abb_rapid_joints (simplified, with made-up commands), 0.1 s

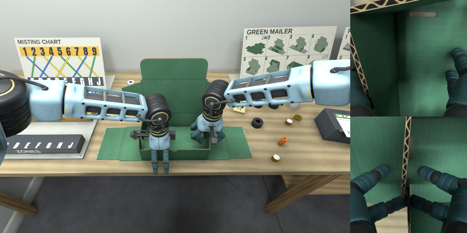R joints 106 23 -130 92 -77 55 150, 495 -114 30, 6 1 -100, -1 100 1, 36, tips 19 -32 131, 19 19 123, -19 7 110, -19 -7 110. L joints 94 20 -116 95 -86 66 74, 436 48 16, -3 0 -100, 100 1 -3, 112, tips 19 66 131, 19 -66 131, -19 -66 130, -19 66 131. Torso joints 714. Base. Head 0 48. Camera 129 0 562, 66 0 -75, 0 -100 0
T_ROB_R: MoveAbsJ [106.2,23.4,-129.7,92.4,-77.2,55.5,150.4], v10, fine, tool0;
T_ROB_R: g_MoveTo 35.6;
T_ROB_R: Set_thumb [18.7,-32.5,130.7];
T_ROB_R: Set_index [18.6,19.3,123.2];
T_ROB_R: Set_middle [-18.6,7.0,109.7];
T_ROB_R: Set_ring [-18.6,-7.2,109.9];
T_ROB_L: MoveAbsJ [94.4,20.1,-115.6,95.0,-86.1,66.1,73.5], v10, fine, tool0;
T_ROB_L: g_MoveTo 111.7;
T_ROB_L: Set_thumb [18.6,66.0,130.9];
T_ROB_L: Set_index [18.6,-66.0,131.1];
T_ROB_L: Set_middle [-18.6,-66.0,130.5];
T_ROB_L: Set_ring [-18.6,65.8,130.6];
Set_torso [713.5];
Set_base [0.0,0.0,0.0];
Set_head [0.0,48.4];

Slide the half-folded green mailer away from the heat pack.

T_ROB_R: MoveAbsJ [106.1,23.3,-129.6,92.3,-77.1,55.5,150.3], v20, fine, tool0;
T_ROB_R: g_MoveTo 20.0;
T_ROB_R: Set_thumb [18.7,-21.0,132.7];
T_ROB_R: Set_index [18.6,14.3,125.2];
T_ROB_R: Set_middle [-18.6,1.4,105.8];
T_ROB_R: Set_ring [-18.6,-0.3,105.3];
T_ROB_L: MoveAbsJ [92.4,19.4,-115.3,91.5,-83.5,67.0,69.7], v150, fine, tool0;
T_ROB_L: Set_thumb [18.4,64.2,131.7];
T_ROB_L: Set_index [18.6,-66.3,131.8];
T_ROB_L: Set_middle [-18.6,-66.1,130.4];
T_ROB_L: Set_ring [-18.6,64.5,131.9];
Set_torso [712.7];
Set_base [0.0,0.1,0.0];
Set_head [0.0,48.3];
